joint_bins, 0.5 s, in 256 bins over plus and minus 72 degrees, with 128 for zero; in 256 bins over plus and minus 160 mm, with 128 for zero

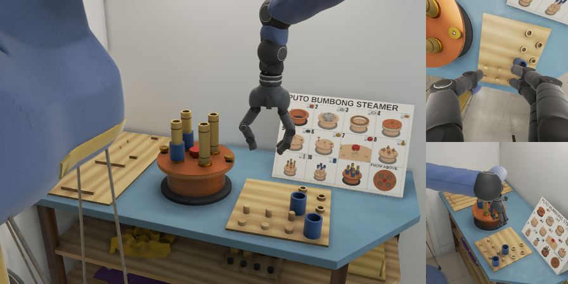R joints 97 47 -122 114 -64 -6 -132, 650 -287 212, 0 0 -100, 29 -96 0, 55, tips 0 -39 176, 15 38 178, -15 38 178. Torso joints 907. Base. Camera -397 -613 696, 83 39 -40, 43 -90 0

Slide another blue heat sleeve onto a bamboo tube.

119 136 123 114 139 125 125 92 128 128 128 128 128 128 128 128 128 126 128 128 128
